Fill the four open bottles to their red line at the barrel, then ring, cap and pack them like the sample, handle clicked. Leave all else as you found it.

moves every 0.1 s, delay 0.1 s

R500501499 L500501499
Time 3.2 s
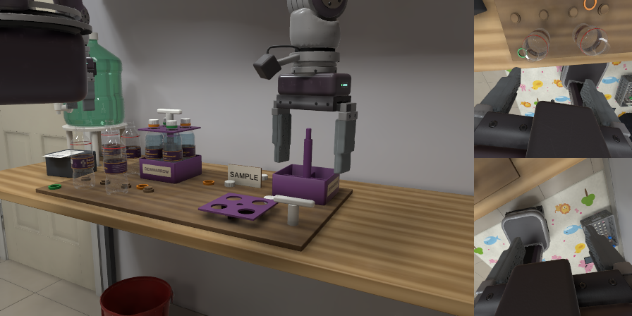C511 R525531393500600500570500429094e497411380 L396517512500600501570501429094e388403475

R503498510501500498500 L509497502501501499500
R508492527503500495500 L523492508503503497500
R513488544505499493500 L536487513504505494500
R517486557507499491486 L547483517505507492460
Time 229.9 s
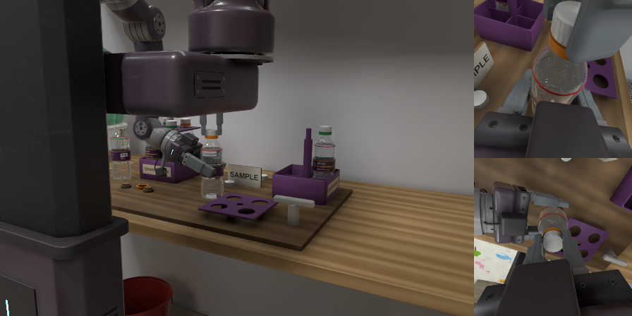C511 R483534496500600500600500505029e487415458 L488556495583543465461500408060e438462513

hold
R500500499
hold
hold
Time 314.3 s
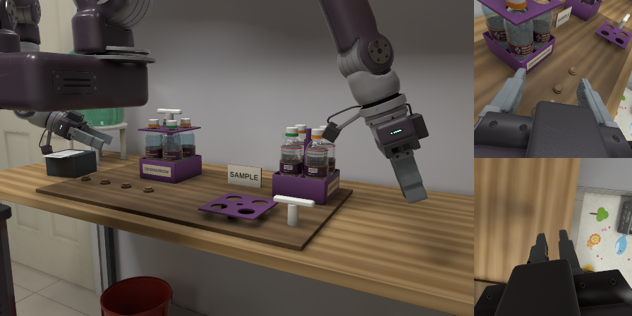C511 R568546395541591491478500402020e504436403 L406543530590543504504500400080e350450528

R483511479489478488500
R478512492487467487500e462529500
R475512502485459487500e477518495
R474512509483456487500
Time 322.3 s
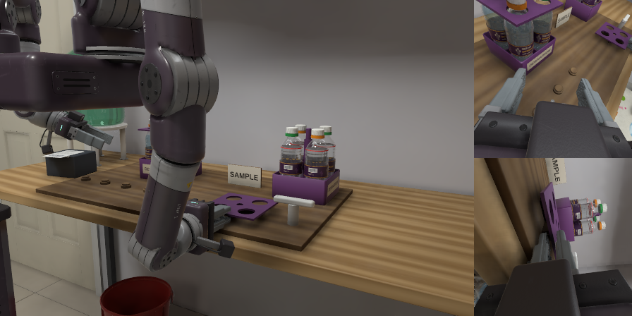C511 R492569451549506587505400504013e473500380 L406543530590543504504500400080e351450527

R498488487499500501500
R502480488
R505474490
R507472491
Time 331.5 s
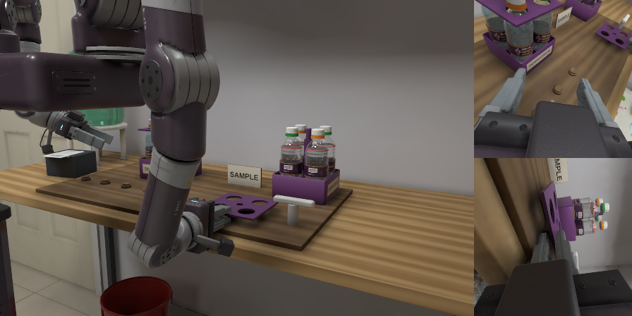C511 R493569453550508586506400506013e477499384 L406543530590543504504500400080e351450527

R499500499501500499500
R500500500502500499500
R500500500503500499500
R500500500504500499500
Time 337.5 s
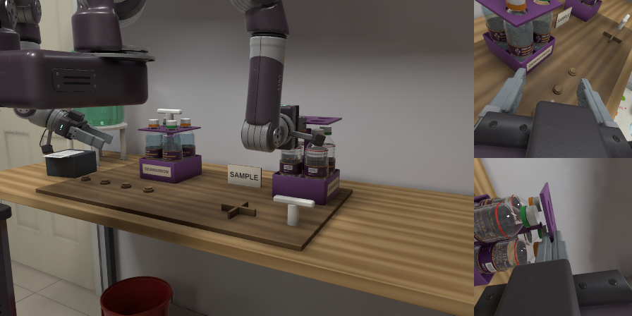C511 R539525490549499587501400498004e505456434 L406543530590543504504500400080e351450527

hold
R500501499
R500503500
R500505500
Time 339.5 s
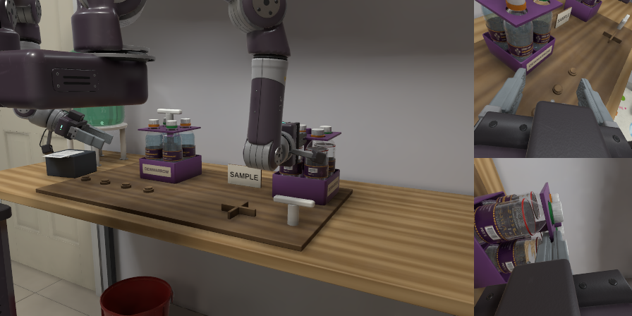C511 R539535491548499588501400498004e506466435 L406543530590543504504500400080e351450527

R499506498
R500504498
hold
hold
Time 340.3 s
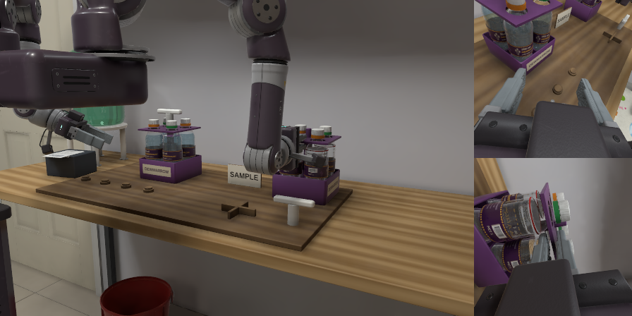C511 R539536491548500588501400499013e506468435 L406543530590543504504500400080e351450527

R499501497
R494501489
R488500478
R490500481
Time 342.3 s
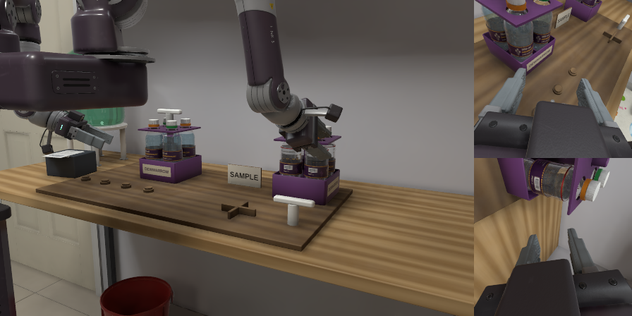C511 R551540461561563548517431570044e491436425 L406543530590543504504500400080e351450527

R481526453467508524500
R478515468478505522500
R474510482486503521500
R467505486490502524500e493509507
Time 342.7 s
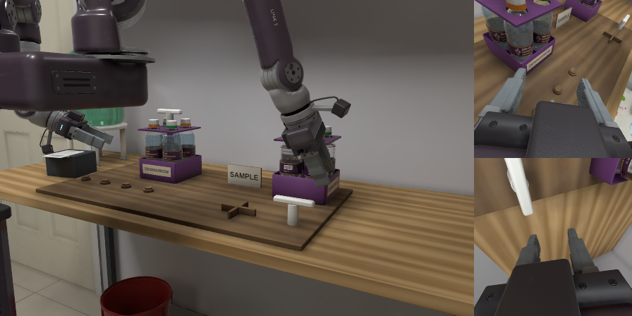C511 R542550445536593510540475588044e488434428 L406543530590543504504500400080e351450527

R464499490492502526500
R469496497495502522500e512498512 Le508502503
R481496501497502515500
R496500508499503508500
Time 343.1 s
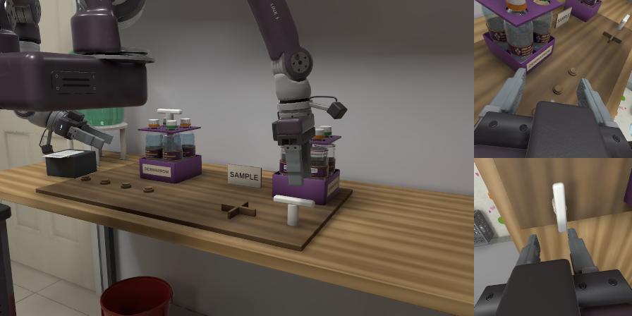C511 R529549443505600500547497588044e489433429 L406543530590542504504500400080e351450527

R506503512500503504500
R505502508
R501501501500500500500
hold
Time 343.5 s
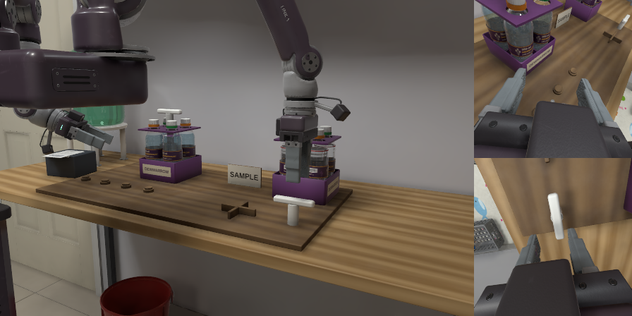C511 R531550447500600499550501587044e491434431 L407543530590543504504500400080e351450527

hold
R499500499
hold
R500499500
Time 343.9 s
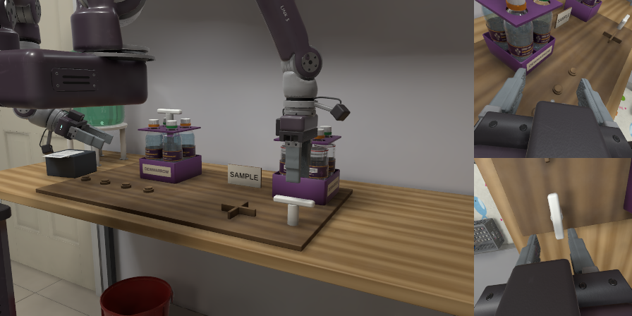C511 R530550447500600499550501587044e491434431 L406543530590543504504500400080e351450527

hold
hold
R496513502501500500500
R495525506
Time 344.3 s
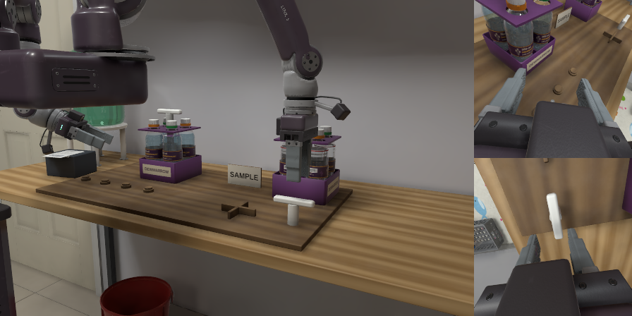C511 R531550447500600499550501587044e492436431 L406543530590543504504500400080e351450527

R495528506
R496526504
R497525502
R499524500
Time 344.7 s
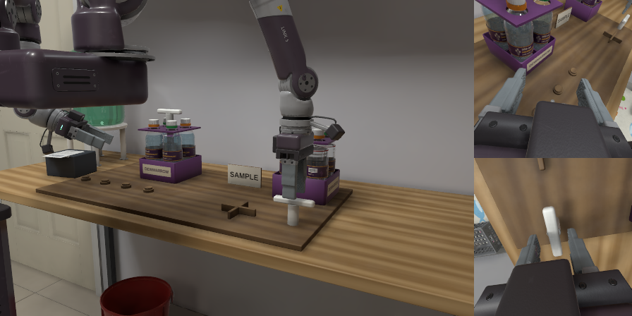C511 R529562450500600499550501587044e495445434 L406543530590543504504500400080e351450527

R499521499
R499517498
R499511498
R499506499
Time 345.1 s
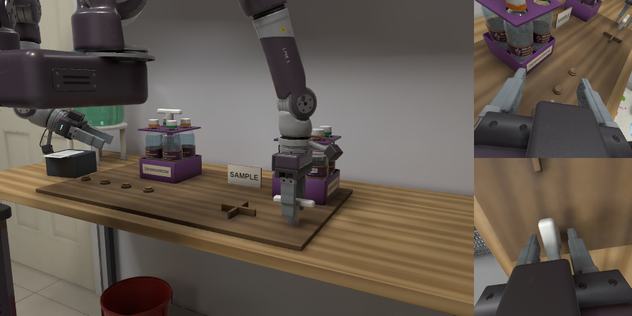C511 R529571450500600499550501587044e498451435 L406543530590543504504500400080e351450527

R499502499
hold
R499500499501500500500
R499500499501500500473
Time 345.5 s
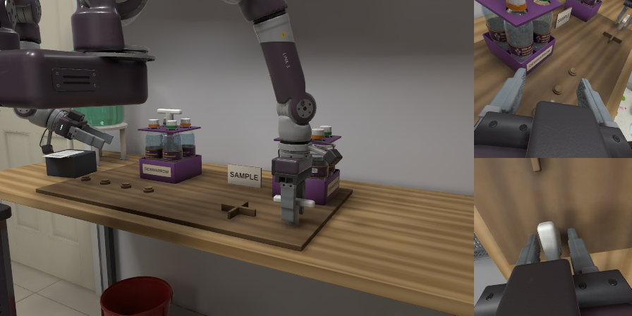C511 R529572450500600500550500587044e498451435 L406543530590543504504500400080e351450527

hold
hold
hold
hold
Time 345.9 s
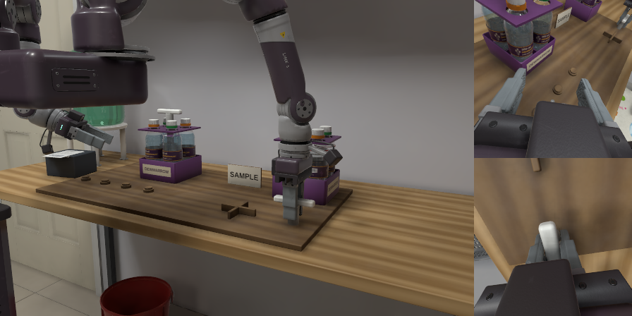C511 R529572450500600500550500587023e498451435 L406543530590543504504500400080e351450527

R499501498
R499501498500500500490
hold
hold
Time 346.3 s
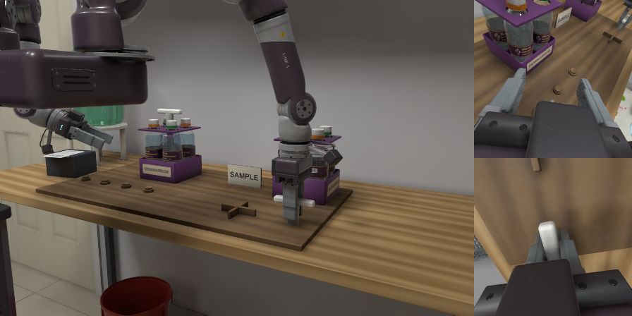C511 R529572450500600500550500587023e498451435 L406543530590543504504500400080e351450527

hold
hold
R499485499
R500470500500501500500
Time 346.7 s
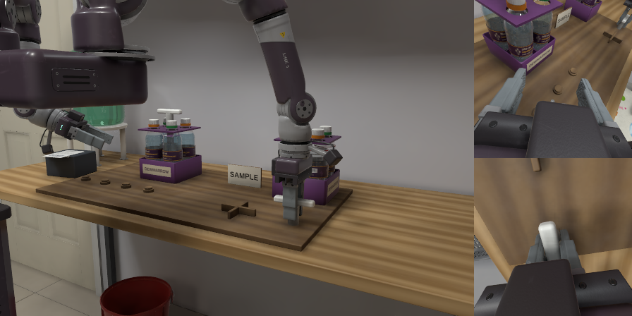C511 R529571450500600500550500587023e497449435 L406543530590543504504500400080e351450527

R501461508500508500500
R502458518500516501500
R504455529500524501500
R505453537500530501500e491484519
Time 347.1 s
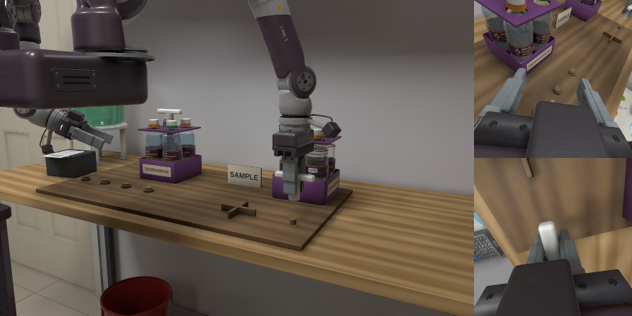C511 R530554456500600500564500577023e492436437 L406543530590542504504500400080e351450527

R506452540500533501500e492487520
R506451540501534500500
R506451541501534500500
R506453541501534501500
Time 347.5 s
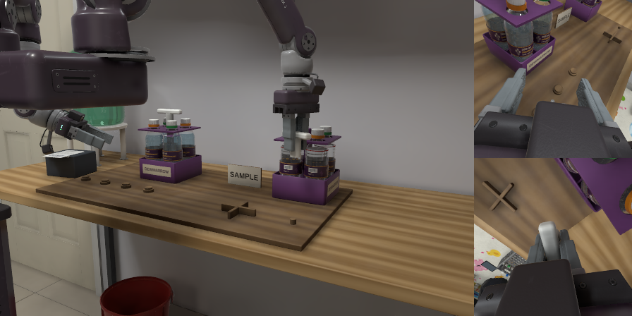C511 R533533473501600500593499537023e487427443 L406543530590543504504500400080e351450527

R505458539501533501500
R505466538501532501500
R506484542501533500500
R507502544500533500500
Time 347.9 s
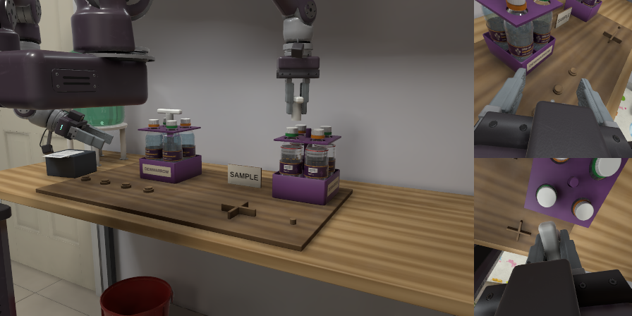C511 R536517491500600500599500488023e488425451 L406543530590543504504500400080e351450527

R506514538500528500500
R504518529501521499500
R500512514502512499500
Re510511515
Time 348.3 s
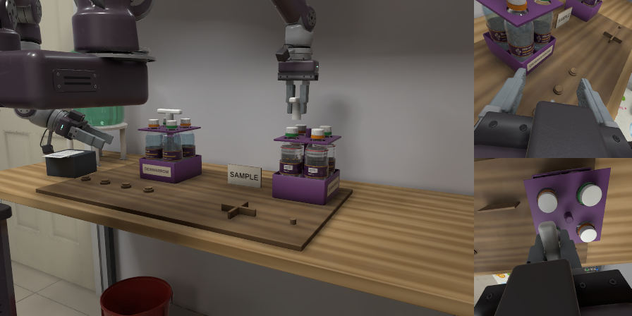C511 R539523507499600499588500452023e494429461 L407543530590543504504500400080e351450527

R498499498
hold
R502501498
R512502493
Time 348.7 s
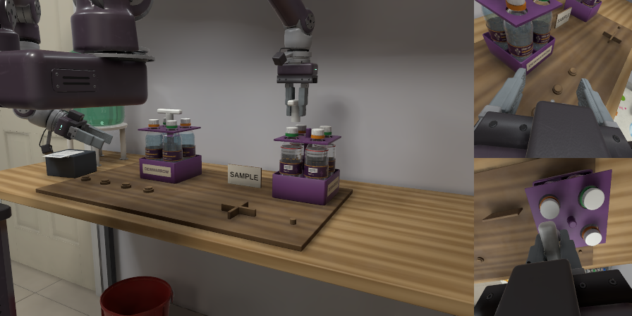C511 R539523507500600500587500451023e494429461 L406543530590542504504500400080e351450527

R520503488
R518505488
R511507492
R503505495
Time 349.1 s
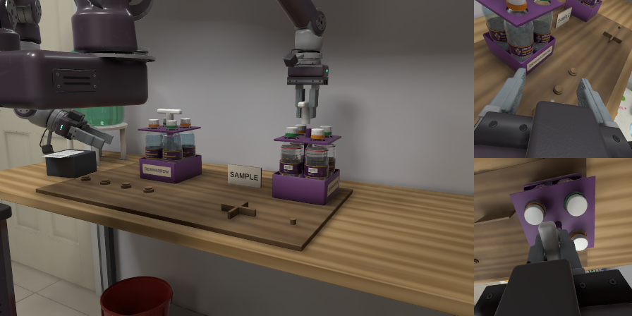C511 R546525504499600500587501451023e499431461 L406543530590543504504500400080e351450527

hold
hold
hold
R499500498
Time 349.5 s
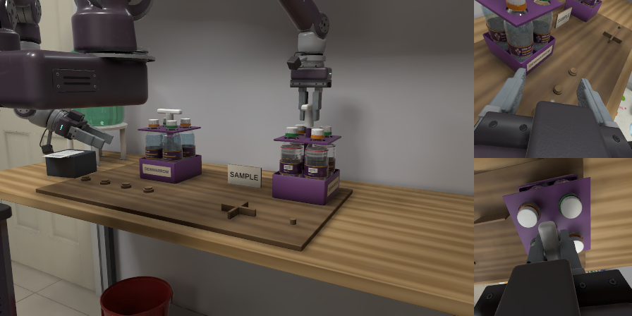C511 R547525503500600500587500451023e500431461 L406543530590543504504500400080e351450527

R499502498
R499504498
R499505498500499500500
R498505498
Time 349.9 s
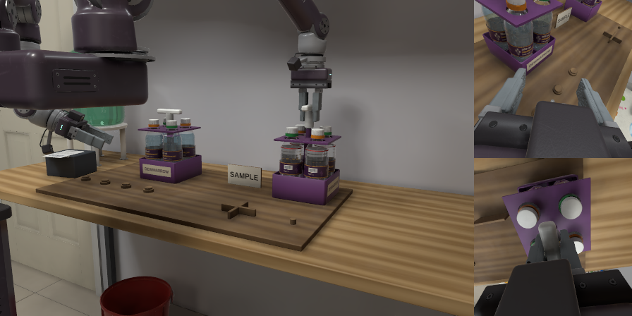C511 R547527504500600500587500451023e500432461 L406543530590543504504500400080e351450527

R498505498
R498505498
R499505498
R499505498
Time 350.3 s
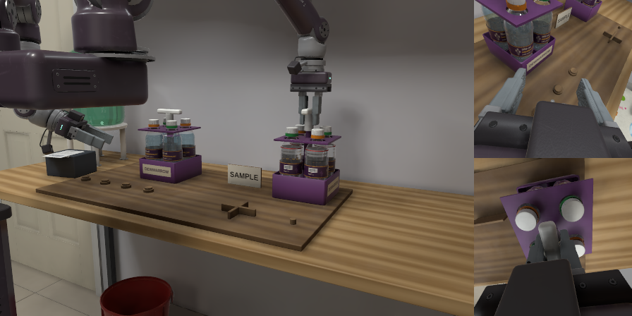C511 R547529504500600500587500451023e500433461 L406543530590543504504500400080e351450527

R498505497
R498505497
R498505498
R499505498
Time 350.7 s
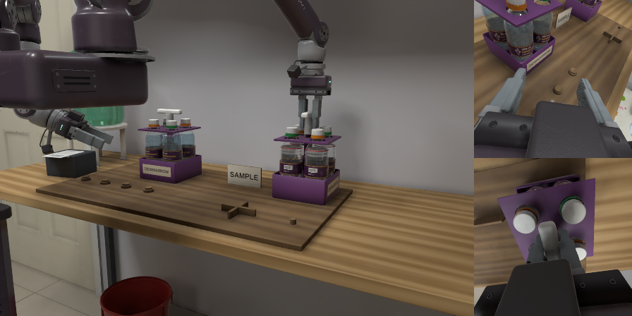C511 R547531503500600500587500451023e501435462 L406543530590543504504500400080e351450527

R499505498
R498505498
R498505498
R498507497
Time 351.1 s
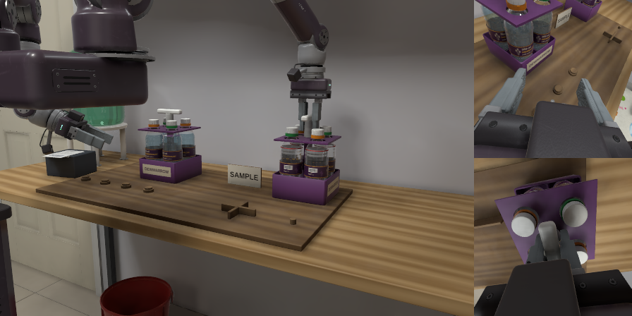C511 R547532504500600500587500451023e501436462 L406543530590542504504500400080e351450527

R498509497
R498511497
R498513497
R498515497
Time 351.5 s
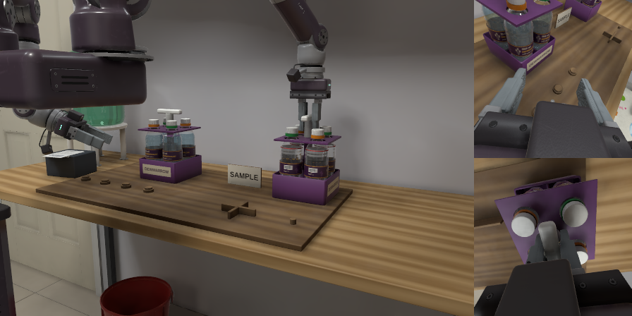C511 R547533504501600500587500451023e501436462 L406543530591542504504500400080e351450527

hold
R500502498 L502500499
hold
hold
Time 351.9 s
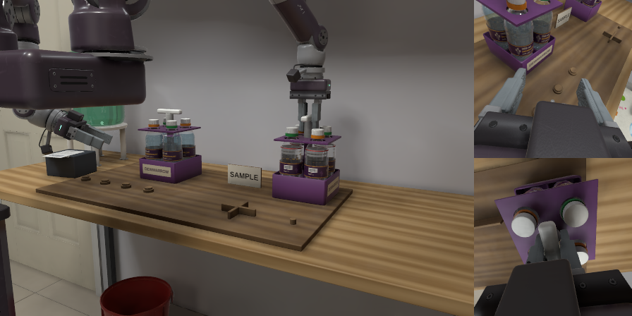C511 R547533504500600500587500451023e501436462 L406543530590543504504500400080e351450527

hold
hold
hold
R498501497501500501500
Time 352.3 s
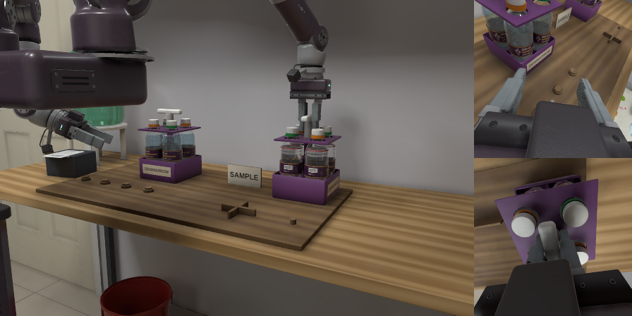C511 R547533504500600500587500451023e501436462 L406543530590542504504500400080e351449527

R498499496
R498497496
R498496496
hold
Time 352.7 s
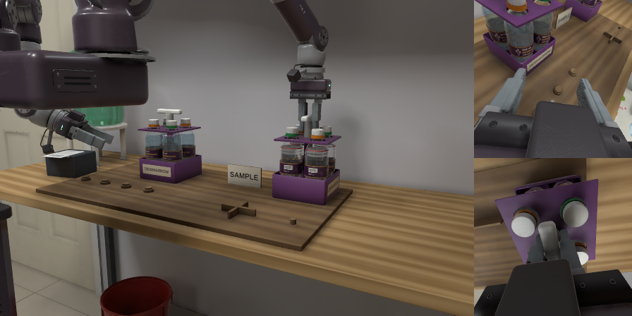C511 R547533504500600500587500452023e501435461 L407543530590543504504500400080e351449527

hold
R498496497 L498501498
R498496497500501501500
R498499497
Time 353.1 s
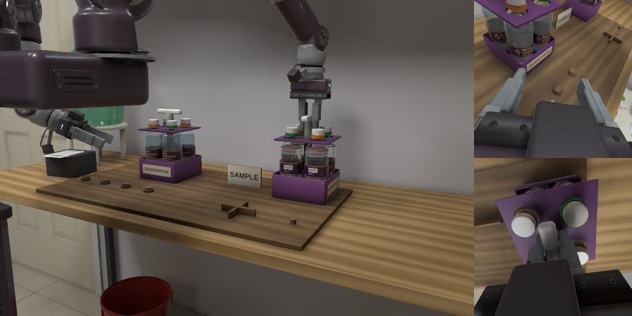C511 R547533503500600500588500452023e501435461 L407543530590543504504500400080e351449527

R498501497500501501515
hold
hold
R499501498
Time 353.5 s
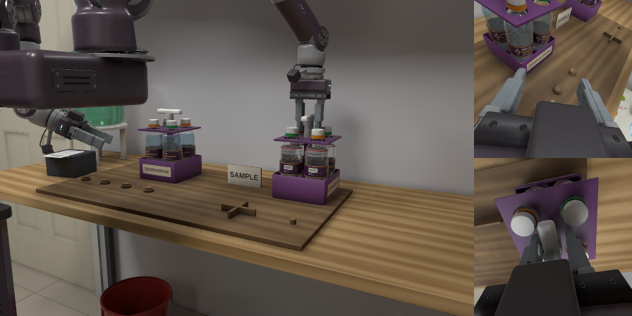C511 R547533503499600500587501451038e501435461 L406543530590542504504500400080e351449527

R499498498
R498485498
R498471497501500500522
R495467494
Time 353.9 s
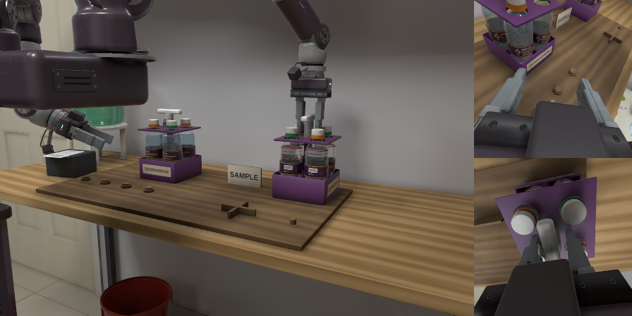C511 R547528503499600501587501451038e500431460 L407543530590543504504500400080e351450527

R490470490
R480481482
R469491473
R461495466
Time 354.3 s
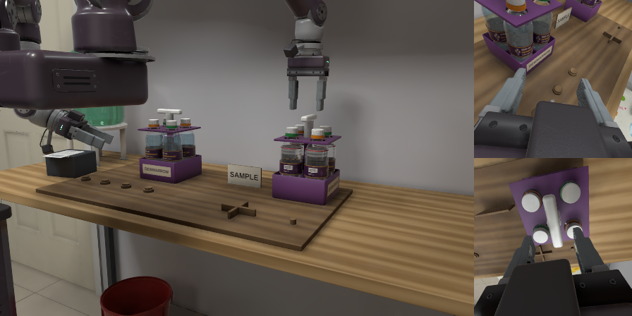C511 R541518498499600501587501451060e493418455 L407543530590543504504500400080e351450527

R457496463
R462497467
R472498475
R484500486
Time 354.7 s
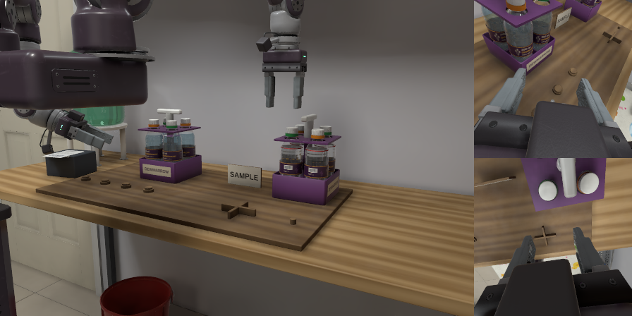C511 R524516484500600502587501451060e483408447 L406543530591542504504500400080e351450527

hold
R499501498
hold
hold
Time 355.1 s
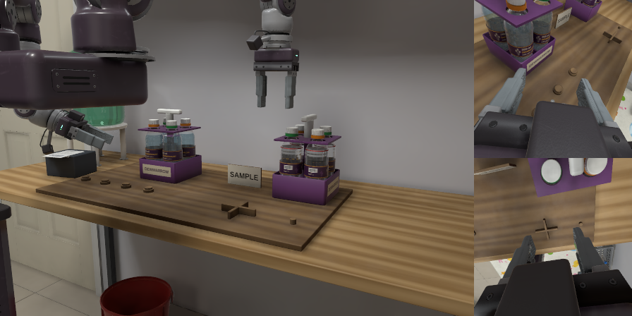C511 R522516482499600501587501451060e483407446 L407543530590543504504500400080e351450527

hold
R499500497
hold
hold
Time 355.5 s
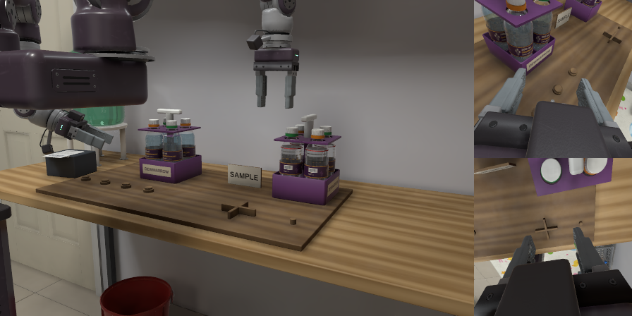C511 R522515482499600501587501451060e483407446 L406543530590543504504500400080e351450527

hold
hold
hold
hold
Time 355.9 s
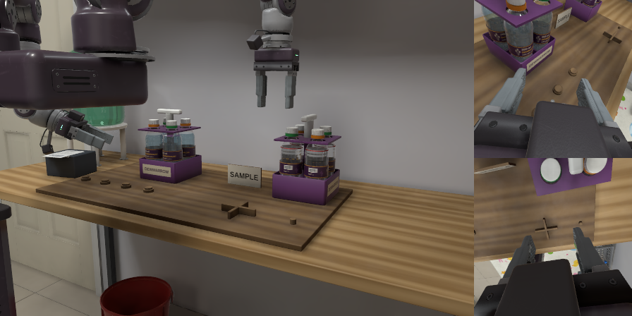C511 R522515482499600501587501451060e483407446 L406543530590543504504500400080e351450527

hold
hold
hold
hold
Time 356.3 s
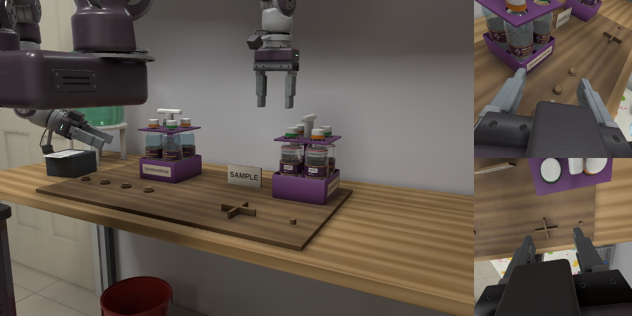C511 R522515482499600501587501451060e483407446 L406543530590543504504500400080e351450527

hold
hold
hold
hold
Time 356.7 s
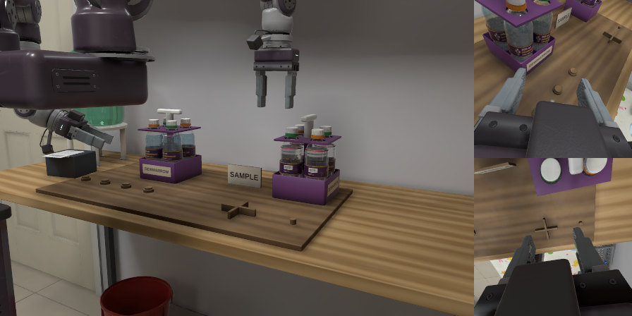C511 R522515482499600501587501451060e483407446 L406543530590543504504500400080e351450527

hold
hold
hold
hold
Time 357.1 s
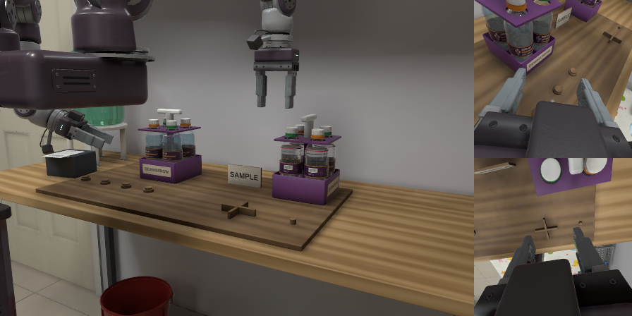C511 R522515482499600501587501451060e483407446 L406543530590543504504500400080e351450527

done
